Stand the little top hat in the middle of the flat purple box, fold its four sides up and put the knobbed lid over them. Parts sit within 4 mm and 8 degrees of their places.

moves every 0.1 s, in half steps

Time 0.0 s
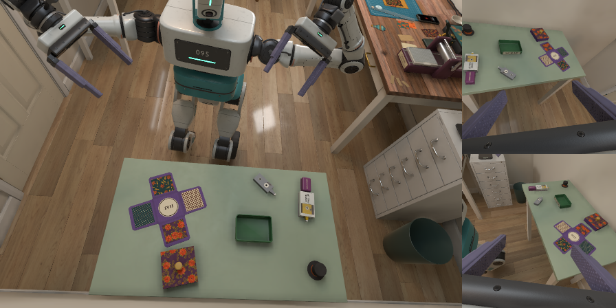C560 R437641386572564472460505409128e366653451 L559641395455568442412458520128e635654447

hold
R500496500 L500496500
R500484500e500484500 L500484500e500484500
R500466500e500466500 L500468500e500468498
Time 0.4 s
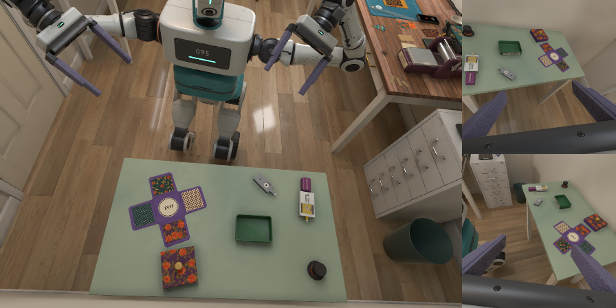C560 R437638386572564472460505409128e367652451 L559638395455568442412458520128e635652448

R500454500e500456498 L500454500e500454502
R500448500e502452496 L500448500e500446508
R500448500e502452496 L500446500e500446508
R500454500e500454498 L500454500e500454502
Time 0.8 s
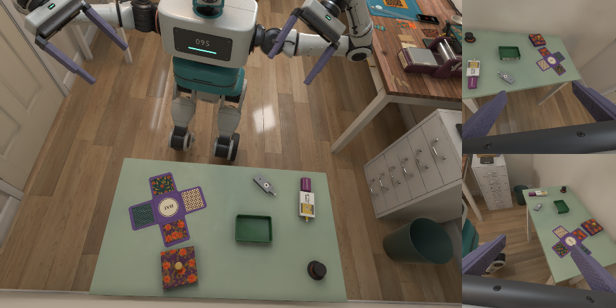C560 R437627386572564472460505409128e367642450 L559627395455568442412458520128e634641449

R500456500e500456500 L500456500e500458498
R500462500e500458502 L500460500e500462496
R500464500e500462502 L500464500e500464500
R500466500e498466502 L500468500e500468498
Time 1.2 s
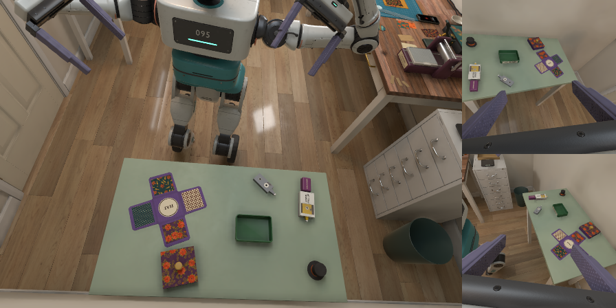C560 R437619386572564472460505409128e367633450 L559618395455568442411458520128e634632449

R500476500e496472506 L500478500e502480488
L500492500e500494488
hold
hold
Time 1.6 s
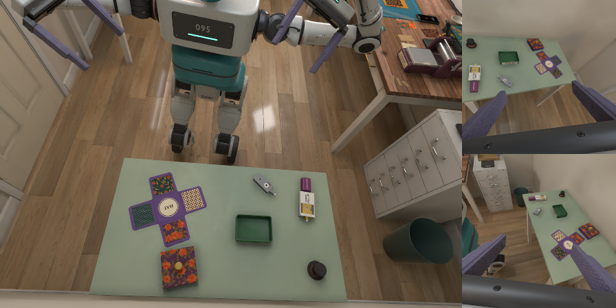C560 R437617386572564472460505409128e366629451 L559617395455568442412458520128e635630447

hold
hold
B501500497
B505500487
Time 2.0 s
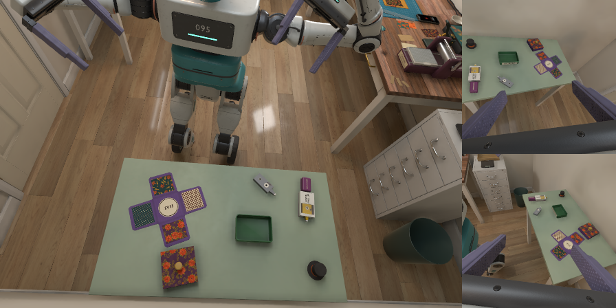C560 R436617386572564471459505409128e366629451 L559616394454568442412458521128e634630447

R500500500 B511500472
L498500496 B518499456
R496502498 L496500496 B523499444
R496500500 B525499436
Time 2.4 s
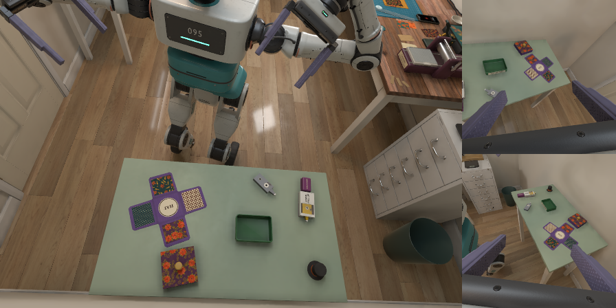C560 R422617388567564461447505416128e362629461 L544616379447568449415458533128e628629424

B526498432
B526498433
B524499439
B520499450
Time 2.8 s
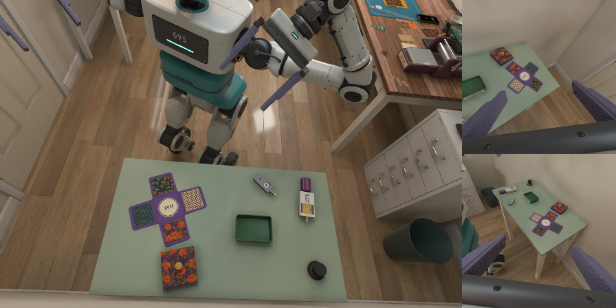C560 R403617395558564449431505428128e359629478 L520617361438568461423458549128e612629389

B514499463
B508500479
R502500500 B503500496
R504500498 L506500502 B503500513
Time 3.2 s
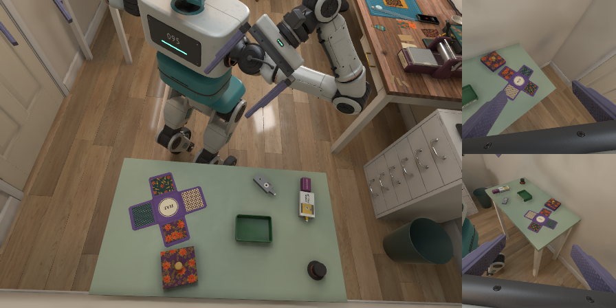C560 R398617397556563446428505431128e358629484 L514616358436568464426458552128e604629377

B508500529
B513500542
R500502494 B517501553
R502500498 B520501562
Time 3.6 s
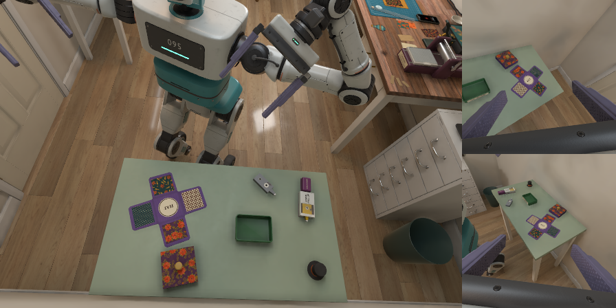C560 R405617379562564454438505422128e353629464 L525616357442568455419458542128e610630386

L504500500 B522501569
B523502572
B522502571
B521501566
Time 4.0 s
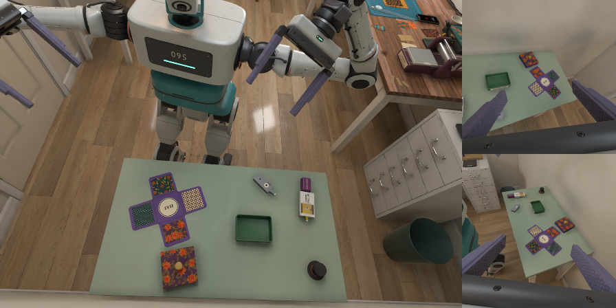C560 R420617353571564469457505410128e351629425 L542616357452568444412458523128e619630404

B518501559
L498500500 B515501548
B511501536
B507500521
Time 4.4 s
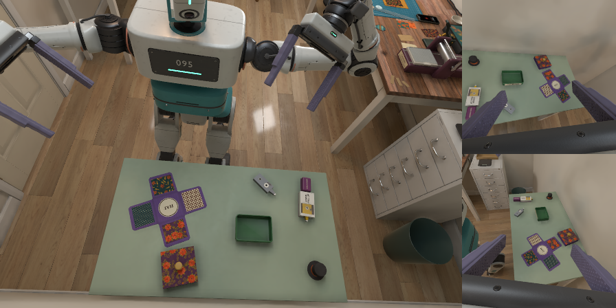C560 R432617338574564479469505405128e355629397 L553617359460568438410458511128e622630418

L498500500 B502500508
R496500502
hold
L500500500
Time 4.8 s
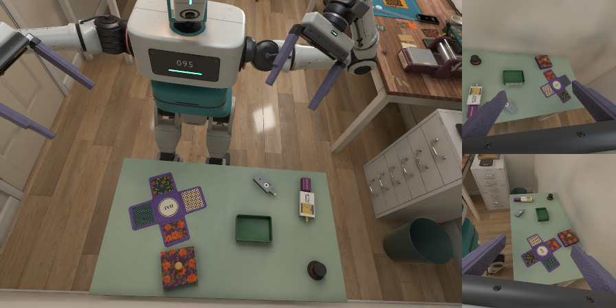C560 R432617338574564479469505405128e356629396 L553617360461568438410458511128e623630419

hold
hold
hold
R500506494500498500500 L506502492
R500512488500496502500 L513506482500500498500
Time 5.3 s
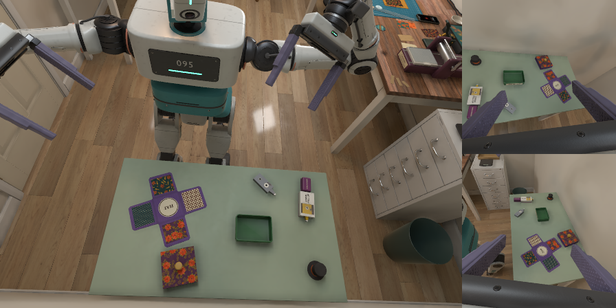C560 R432617338574564480470505405128e356629395 L553617359461568438410458511128e623630419

R501522480500492502500 L523512467500498496500
R503532472498488502494 L533516455498498494500
R501544462498486502500 L542524441498498492500
R503552456500484504474 L548530429498496490469
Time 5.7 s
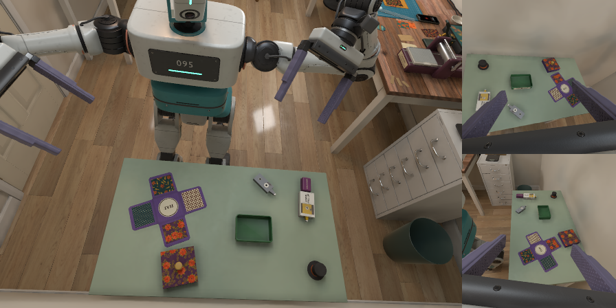C560 R433624332575565485478503403128e358632391 L560620350464569437408462510128e623635415

R503558454500484504500 L552536423498496488500
R505562456498484504474 L552542423496496488460
R505566458498484504500 L550548423496496490460
R507566460498484504500 L548552423498496490460
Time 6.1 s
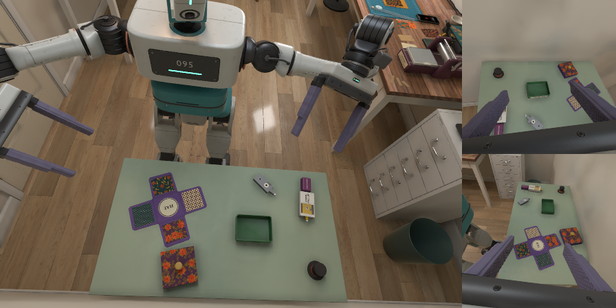C560 R434637322574567495491502400097e362636383 L572629333471570435405469509110e622643409

R507568464498484504500 L544556423498496490460
R507570466498486504500 L540560427496496490473
R507570468498486504500 L538564429496496490500
R509572470498486504500 L536566431496494490500
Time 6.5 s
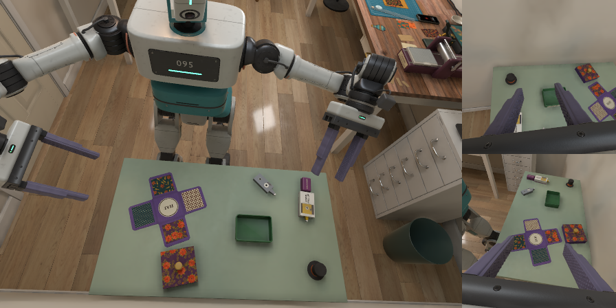C560 R436653315573569503503501400097e367641377 L581643317478571433403476507062e620651405

R509572474498486504500 L532570433498496490500
R509574476498486504500 L528574437498496490500
R509574478498486504500 L528578439496496490500
R509576478498488504500 L526580441496496490500
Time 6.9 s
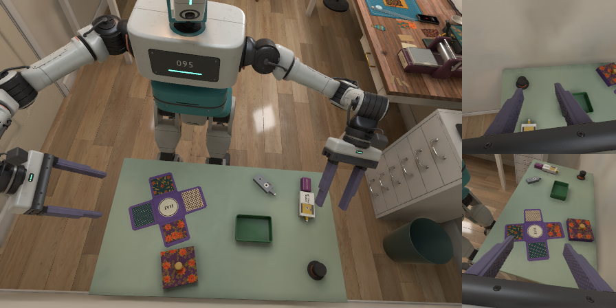C560 R438669309570570510514500401097e373646371 L588659303485571432401484505062e619658404

R509574482500488504500 L522582445496496490500
R512574486500486504500 L521584449496496490500
R514574490498486504500 L517586452496496490500
R514572494498486504500 L515586456496496490500
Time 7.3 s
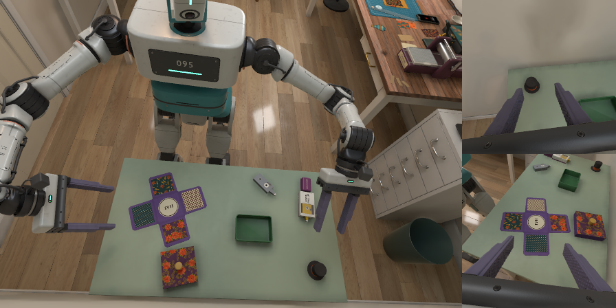C560 R440685306567572517524500403097e380651367 L593678291492571430400491502062e616665403

R514566498498488504500 L511582460498496490500
R516560502498488502500 L509576464498496492500
R514552504498490502500 L505562470498498492500
R512540506498492502500 L503550478498498494500
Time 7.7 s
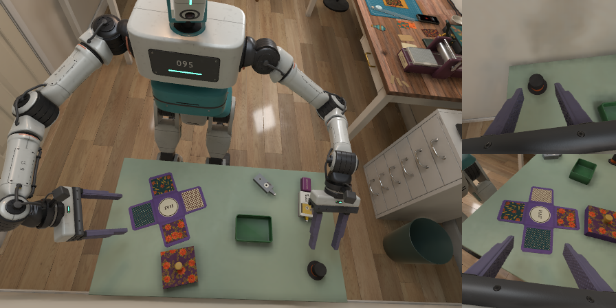C560 R444699306564574523533500406097e385655364 L595695283498570429400498500062e613672401

R508526504500494502500 L502534486498498496500
R506518504 L500522492
L502510496
R500502500 L500502498
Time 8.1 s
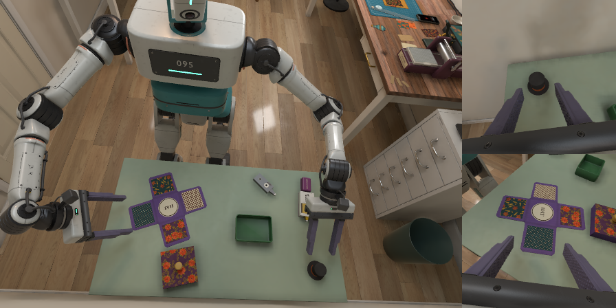C560 R445703307563574524536500407097e387657364 L595700281500570428400500500062e611674400

hold
hold
R508510502498500506500e496494502 L502502490
R518522505496500510500 L503508478500500500495
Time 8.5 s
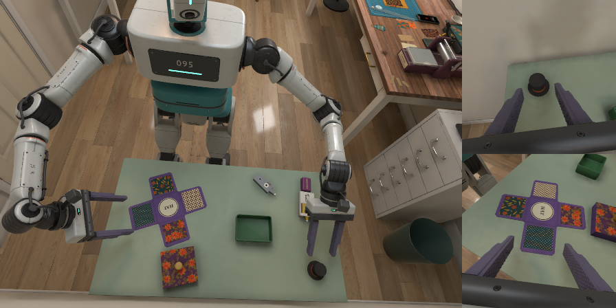C560 R446705307560576523536500407097e386656364 L595701280500570428400500500062e611675399

R526534509494500514500 L503518466
R528544509492502516500 L505528458
R520538507494502512500 L503536458
R510528504498500506500 L501536464
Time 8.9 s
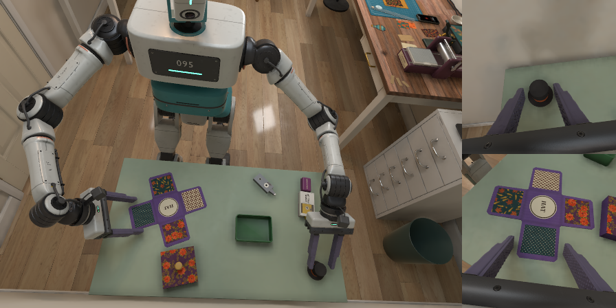C560 R451713309553583520535500406097e386658365 L596707271500570428400500500057e606678392

R504516502500500502500 L499528474
L500518484
R500502500 L500510492
hold
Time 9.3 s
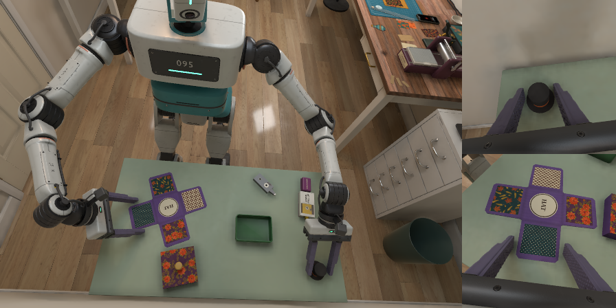C560 R451714309552583520535500406097e386659365 L596711268500570428400500500057e603679389

hold
R500500500500500500483 L500500500500500500478
hold
hold
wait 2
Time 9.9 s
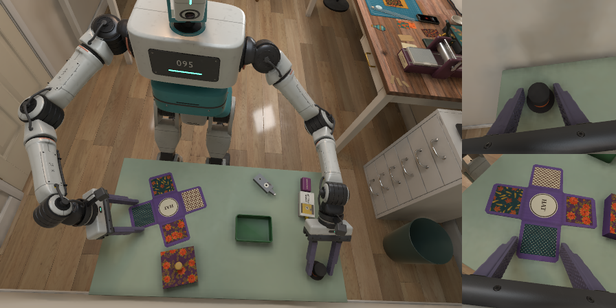C560 R451714309552583520535500406083e386659365 L596711268500570428400500500057e603679389

hold
hold
hold
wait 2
L500492500
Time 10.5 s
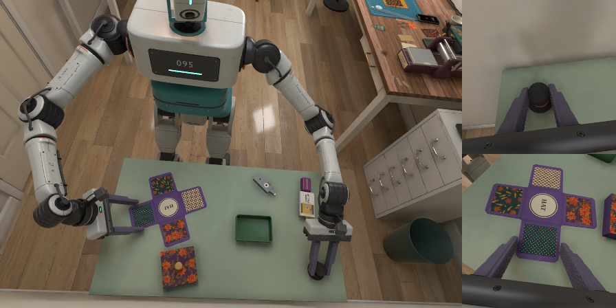C560 R451714309552583520535500406083e386659365 L596711268500570428400500500038e603679389

L498480502
L488466506500504500500
L474456509500508500500
L454450517500514500500
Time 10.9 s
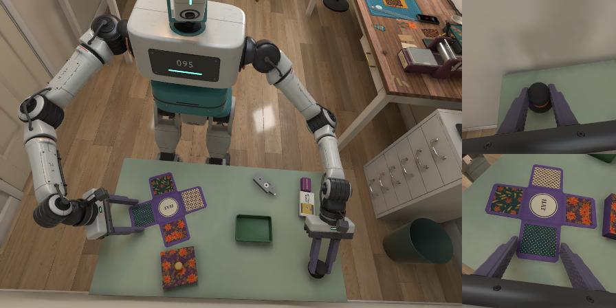C560 R451714309552583520535500406083e386659365 L593704269498570428400500502038e604677389

L433450526500520500500
L417460532500524500500
L403474537500526500500e498504502
L397486539500526500500e494512500
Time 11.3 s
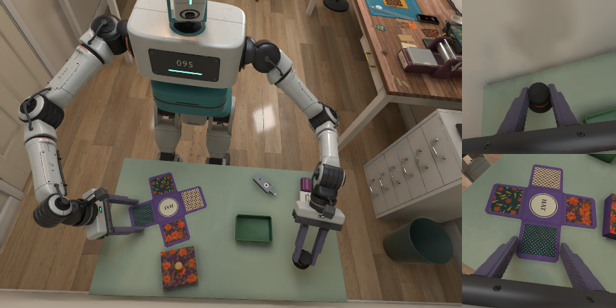C560 R451714309552583520535500406083e386659365 L576695275487569429402501519038e606676390

L395494539500526502500
L393500541502526502500
L393500541502526500500
L393500541500524500500
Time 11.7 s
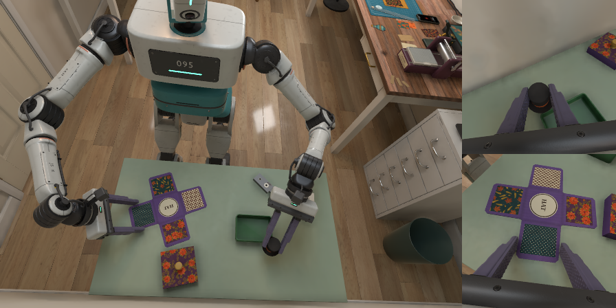C560 R451714309552583520535500406083e386659365 L553695284474570434407500537038e604679389

L393500541500524502500
L393500543500524502500
L395500543500526500500
L395500543500526500500
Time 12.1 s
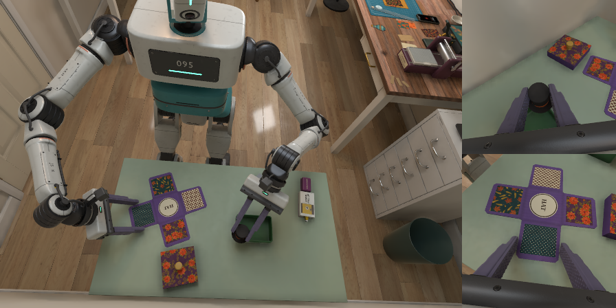C560 R451714309552583520535500406083e386659365 L529695293462569439416501554038e599682385

L395500543502524500500
L395500543502524502500
L395500543500524502500
L395500543500524500500e447520471
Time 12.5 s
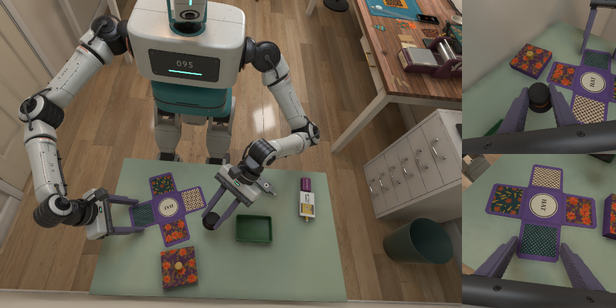C560 R451714309552583520535500406083e386659365 L506695302451570447427500568038e590686378

L397504541500524500500
L405512539500524500500
L413520536500524502500
L425528532500522502500
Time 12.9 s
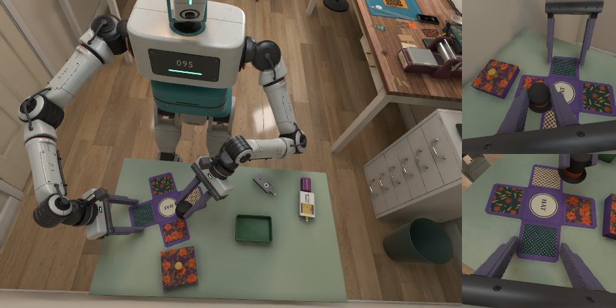C560 R451714309552583520535500406083e386659365 L485697311443570457440500580038e579689373

L435534528500520500500
L449532521500516500500
L462524515500512500500
L480516509500508500500
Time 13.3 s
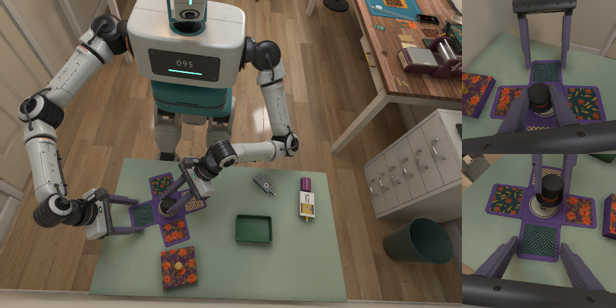C560 R451714309552583520535500406083e386659365 L473704315438570465451500587038e573692372

L490506504
hold
hold
hold
L500508502
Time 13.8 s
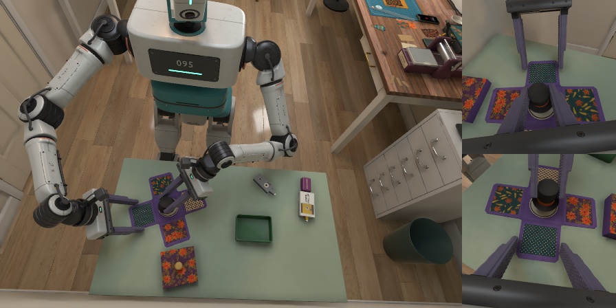C560 R451714309552583520535500406083e386659365 L471705316437570465452500588038e572692372

L502518502
L502526502
L502526502
L502520500
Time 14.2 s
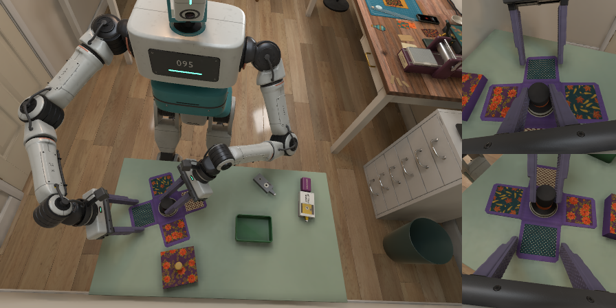C560 R451714309552583520535500406083e386659365 L472710316437570466452500588038e573694374

L500512500
L500506500
hold
hold
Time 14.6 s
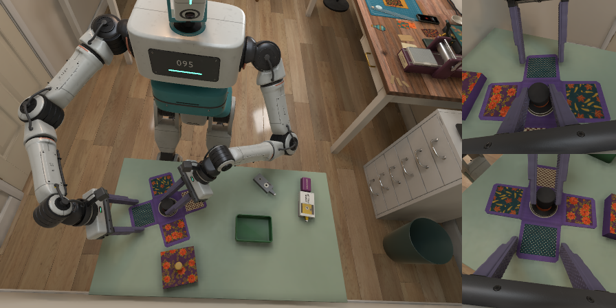C560 R451714309552583520535500406083e386659365 L472711316437569465452500588038e573694375

R502498500498500506500
R502494500496500512500
R504490500493500518500
R504488500491500526500
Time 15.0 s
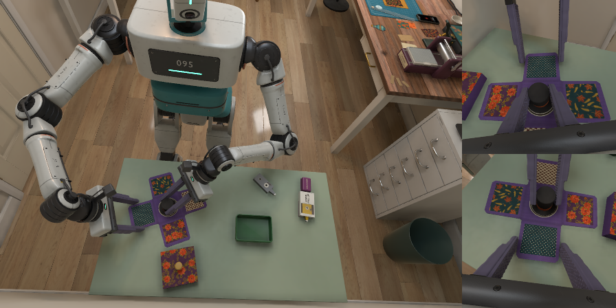C560 R452713309542589516535500406083e386656364 L472711316437569465452500588038e573694375

R506486502489500530500
R506484502489500530500
R508484502491500528500
R510482504491500524500
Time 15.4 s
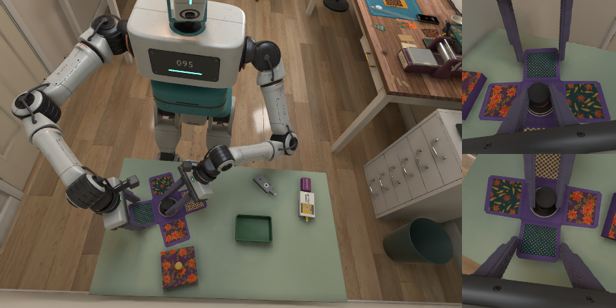C560 R453709309520598508535500406083e389650361 L472711316437569465452500588038e573694375

R512480504495500518500
R516478506496500512500
R518478507498500506500
R522478507500500504500
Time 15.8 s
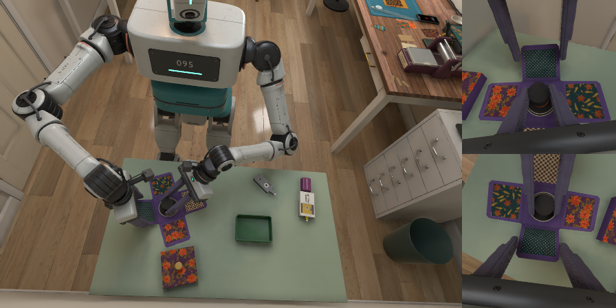C560 R456705311512599504535500406083e393646358 L472711316437569465452500588038e574694375

R524482509
R524484509
R526488509
R528490509
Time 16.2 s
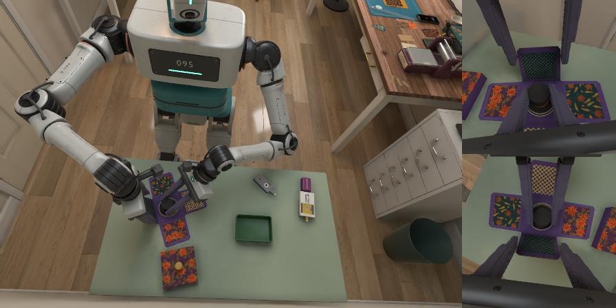C560 R462701313511599504535500406083e396644357 L472711316437569465452500588038e574694375

R528494509
R528498509
R524500509
R516502506500498500514
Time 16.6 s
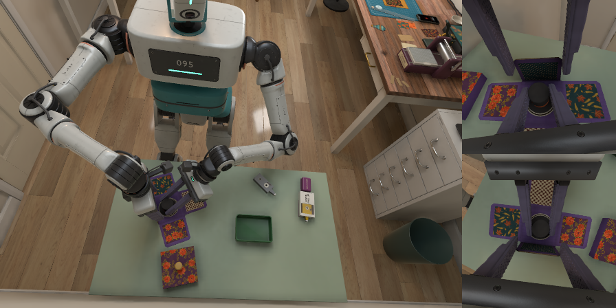C560 R467700315511599504535500406083e399643356 L472711316437569465452500588038e574694375

R508502502
L500502500
R500500500
L500500500502500500540
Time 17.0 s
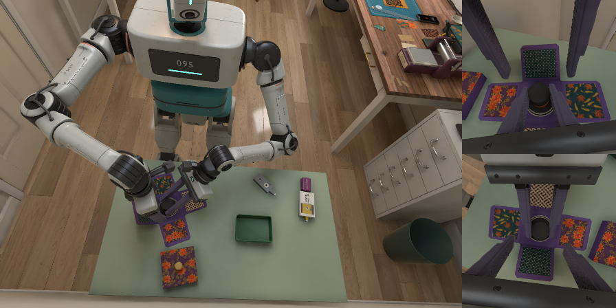C560 R468700315511599505535500406097e400643355 L472711316437569465452500588038e573694375

L500500500500500500540
L500500500500500500540
L500500500500500500540
L500500500500500500540
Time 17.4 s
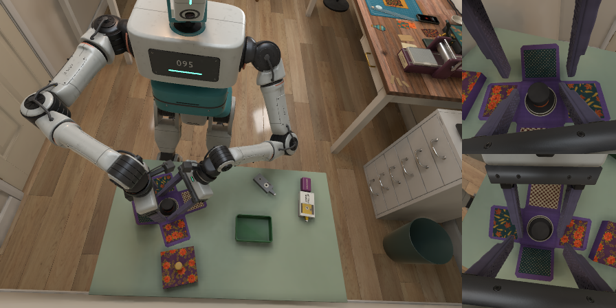C560 R468700315511599505535500407097e400643355 L472711316437570466452500588078e573694375

hold
hold
hold
hold
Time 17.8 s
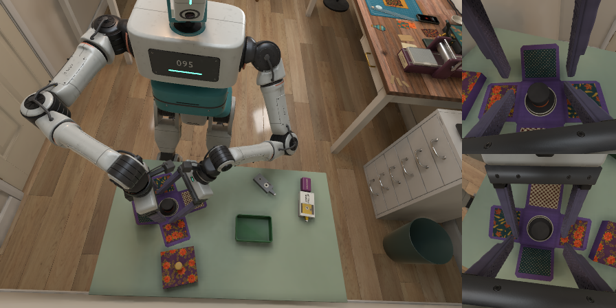C560 R468700315511599505535500406097e400643355 L472711316437569466452500588096e573694375

hold
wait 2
R502502500502500494494 L510498504500502498500
R504506500504500488488 L522496509502506496500
R504510502507500480500 L538492515504512492500
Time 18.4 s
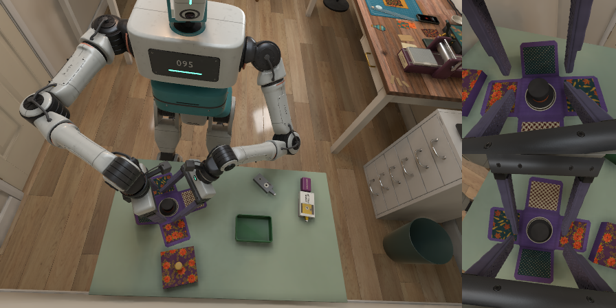C560 R468701315517598507536500407097e399645356 L475710318437571468455500589096e575693375

R506512504509500472482 L553492521506516490500
R508512504511500466500 L565496526506514486500
R510512504513500464493 L571504528506510484500
R510512504513500466500 L567514526508506484500
